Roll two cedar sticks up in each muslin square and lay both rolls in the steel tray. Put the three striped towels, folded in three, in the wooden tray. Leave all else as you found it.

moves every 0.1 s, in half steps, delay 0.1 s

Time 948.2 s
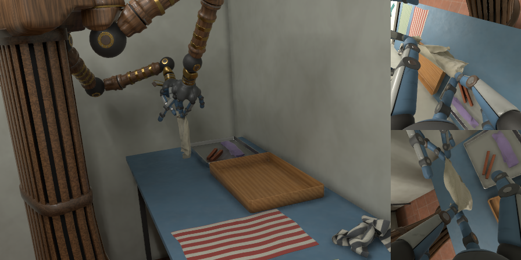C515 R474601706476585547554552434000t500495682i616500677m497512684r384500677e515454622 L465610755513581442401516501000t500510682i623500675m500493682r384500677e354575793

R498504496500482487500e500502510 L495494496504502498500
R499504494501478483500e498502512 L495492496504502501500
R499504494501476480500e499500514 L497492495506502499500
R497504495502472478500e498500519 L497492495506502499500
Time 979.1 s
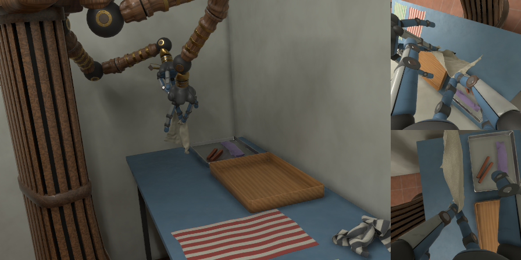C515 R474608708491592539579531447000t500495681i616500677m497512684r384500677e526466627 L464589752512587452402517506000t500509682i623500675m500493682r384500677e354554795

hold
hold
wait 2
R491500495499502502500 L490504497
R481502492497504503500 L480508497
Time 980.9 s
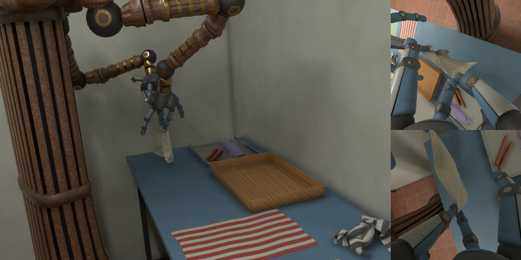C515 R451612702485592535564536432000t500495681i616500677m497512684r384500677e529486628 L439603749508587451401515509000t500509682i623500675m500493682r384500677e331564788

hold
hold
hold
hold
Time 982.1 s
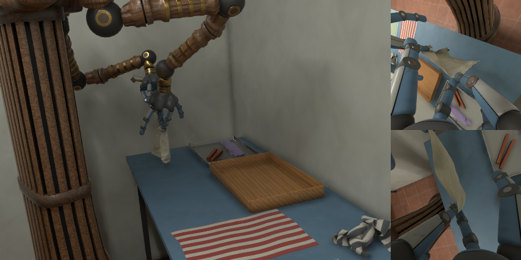C515 R451612702485593535563536432000t500495681i616500677m497512684r384500677e529485629 L439603749508586450401514508000t500509682i623500675m500493682r384500677e331564788

hold
hold
hold
hold
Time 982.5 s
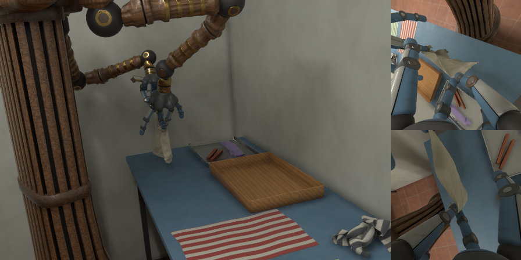C515 R451612702485593535563536432000t500495681i616500677m497512684r384500677e529485629 L439603749508586450401514508000t500509682i623500675m500493682r384500677e331564788

hold
hold
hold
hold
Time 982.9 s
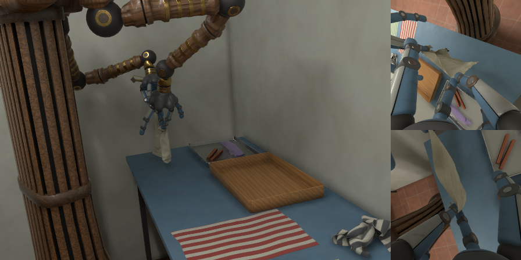C515 R451612702485593535563536432000t500495681i616500677m497512684r384500677e529485629 L439603749508586450401514508000t500509682i623500675m500493682r384500677e331564788

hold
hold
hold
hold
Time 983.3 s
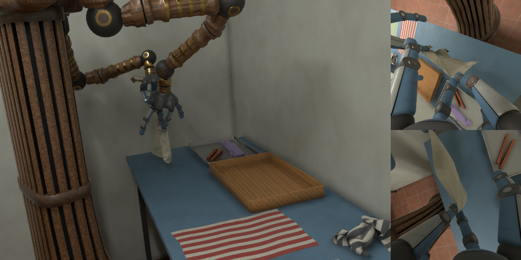C515 R451612702485593535563536432000t500495681i616500677m497512684r384500677e529485629 L439603749508586450401514508000t500509682i623500675m500493682r384500677e331564788

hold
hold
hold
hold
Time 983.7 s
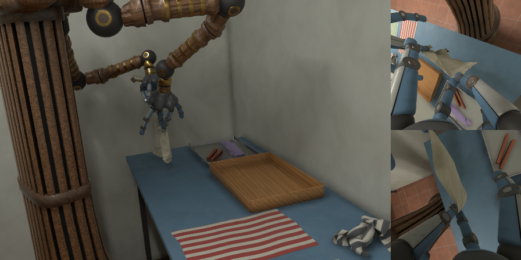C515 R451612702485593535563536432000t500495681i616500677m497512684r384500677e529485629 L439603749508586450401514508000t500509682i623500675m500493682r384500677e331564788

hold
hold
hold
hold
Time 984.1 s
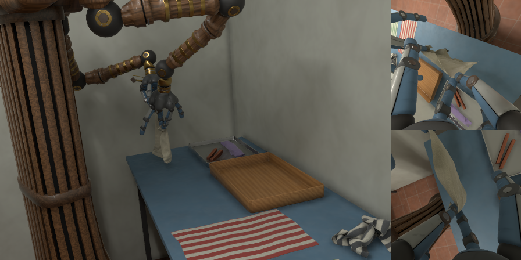C515 R451612702485593535563536432000t500495681i616500677m497512684r384500677e529485629 L439603749508586450401514508000t500509682i623500675m500493682r384500677e331564788

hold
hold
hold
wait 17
R491500495 L490502497
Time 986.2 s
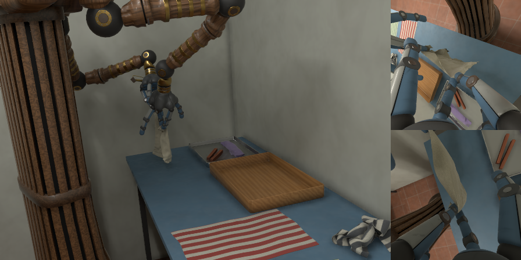C515 R451612702485593535563536432000t500495681i616500677m497512684r384500677e529485629 L439603749508586450401514508000t500509682i623500675m500493682r384500677e331564788

R482502491499502502500 L479506494502502501500
R472502487497504503500 L472510490503502503500
R464502487496506505500 L463512488
R460504486496506505500 L460514489503502503500
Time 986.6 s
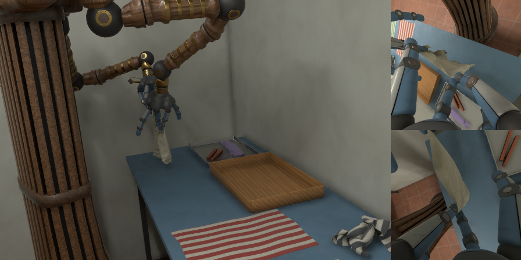C515 R445613700483593533560536429000t500495681i616500677m497512684r384500677e529490630 L433605748507587451401513509000t500509682i623500675m500493682r384500677e326565786

R460504486496506505500 L460514489
R463504486496506505500 L462514490502502504500
R462504487498506506500 L462514490502502504500
R462504487499504504500e496542502 L462514490503502503500
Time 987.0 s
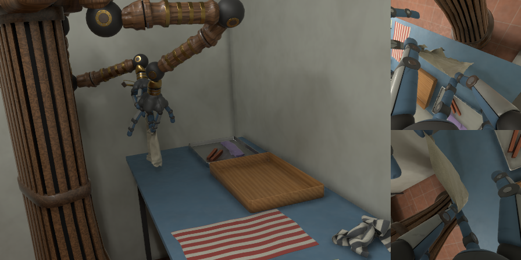C515 R435614697481593532555537425000t500495681i616500677m497512684r384500677e528497631 L423609746504588453401511511000t500509682i623500675m500493682r384500677e319566783

R461504484497504503500 L460514489503502503500
R461504484496506505500 L460514489
R464504487496506505500 L463514488503502503500
R470502489497504503500 L469512491
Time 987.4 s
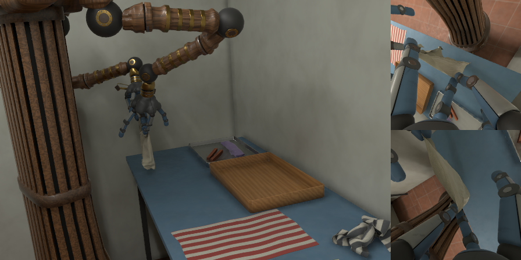C515 R428615695480593530551537422000t500495681i616500677m497512684r384500677e527506633 L416612744503589455401510512000t500509682i623500675m500493682r384500677e311567780

R479502491497502503500 L479506494500502503500
R489502494499502502500 L490502497
L497500497
R500498497
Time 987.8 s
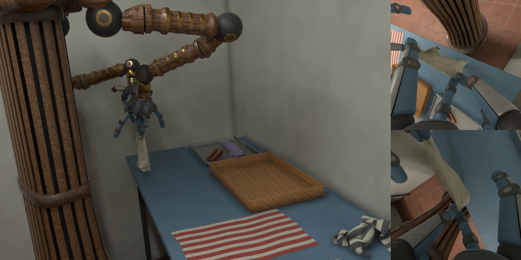C515 R425616694479593530550536421000t500495681i616500677m497512684r384500677e527509634 L413613744502589455401508513000t500509682i623500675m500493682r384500677e309566779

hold
hold
hold
hold
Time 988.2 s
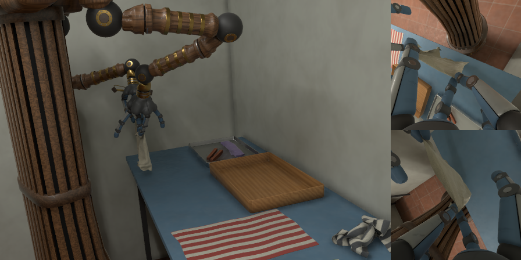C515 R425616694479593530550536421000t500495681i616500677m497512684r384500677e527509634 L413613744502589455401508513000t500509682i623500675m500493682r384500677e309566779

hold
R501506498 L501506498503500500500
R504514498498500499500 L504514498504500501500
R504520498496500499500 L506522499504502501500
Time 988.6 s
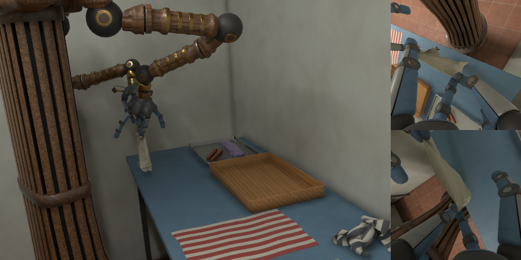C515 R426617694479593529550536421000t500495681i616500677m497512684r384500677e527509635 L413615744501590456401508513000t500509682i623500675m500493682r384500677e309567779

R506524499496498499500 L507528498507502501500
R510526500496498499500 L508532499507502501500
R510526500496500499500e498502509 L512530502507502501500
R513526503496500499500e498504506 L514528501507502501500
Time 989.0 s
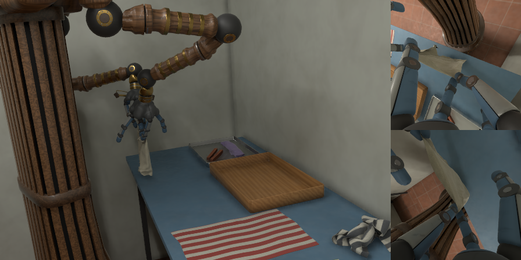C515 R428623695480594526551533420000t500495681i616500677m497512684r384500677e526510637 L416622745500592460401506515000t500509682i623500675m500493682r384500677e312568779

R516524503496500499500 L518526499507502501500
R520522503497500497500 L520524501508502499500
R522522505497500497500 L520524503507502498500
R522522505497500497500 L520522503506502499500
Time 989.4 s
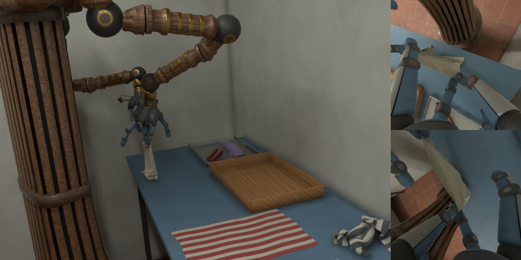C515 R432629696481595523551529419000t500495681i616500677m497512684r384500677e525509639 L420628746499594465402506517000t500509682i623500675m500493682r384500677e317569780

R520522503497500497500 L522522505507502501500
R522522505 L523522503508500499500
R523522506497498497500 L523522503507500498500
R523520506 L522522502506502499500
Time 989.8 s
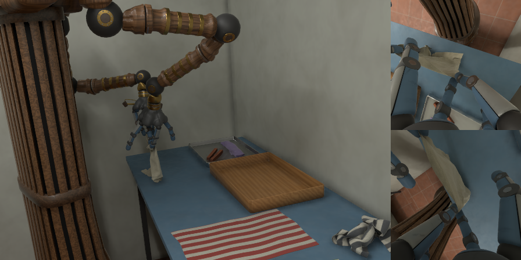C515 R437634698482596520552527419000t500495681i616500677m497512684r384500677e525508641 L425634747499595469402505519000t500509682i623500675m500493683r384500677e323570781

R522520505498500496500 L522522505506502499500
R523520503497500497500 L523520503506502499500
R525520504497500497500 L523520503506500499500
R523520506498500496500e497498510 L526520503507500498500
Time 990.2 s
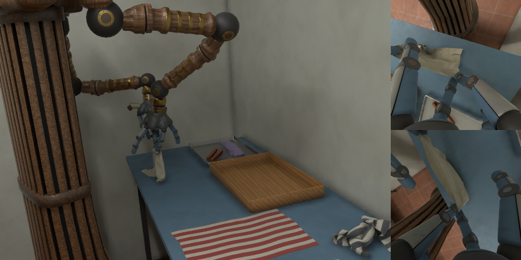C515 R443639699484597518553524419000t500495681i616500677m497512684r384500677e524507644 L431639749498596473402504520000t500509682i623500675m500493683r384500677e328571781

R522520505497500495500e497502510 L524520502507502498500
R522520505e496496515 L523520503506502499500
R522520505497500497500e493496518 L522520505506500499500
R517514504497500497500e496498512 L517516504
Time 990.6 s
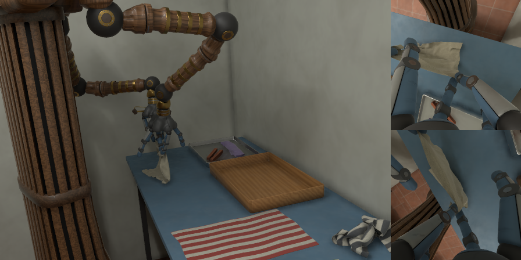C515 R448644701487598516554520418000t500495681i616500677m497512684r384500677e523507646 L436644750498597477402503521000t500509682i623500675m500493683r384500677e334572781

R512510502 L513510500503500500500
R506504499 L506504499
R501500498 L501500498
hold
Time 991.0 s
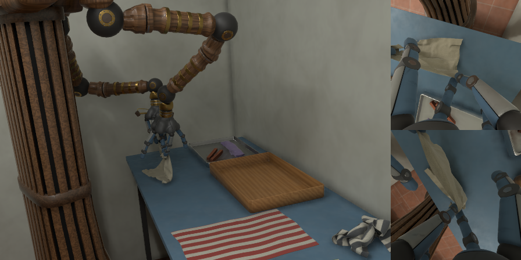C515 R450645701487598515554520418000t500495681i616500677m497512684r384500677e523507647 L438646751498598478402503521000t500509682i623500675m500493683r384500677e336572781

hold
hold
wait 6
R504504501498500499500 L504502501501500498500
R512510504497502497500 L510508503503500500500
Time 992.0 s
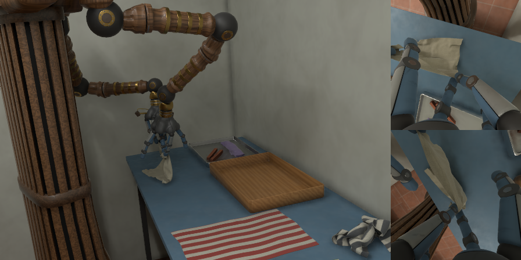C515 R451646702487598515554519418000t500495681i616500677m497512684r384500677e523507647 L439646751499598478402503521000t500509682i623500675m500493683r384500677e336572781

R518514507498504496500 L516514505504500501500
R522518510499506494500 L521520509506500499500
R525522510498506496500 L522520510
R525522510498506496500 L522520508504500498500
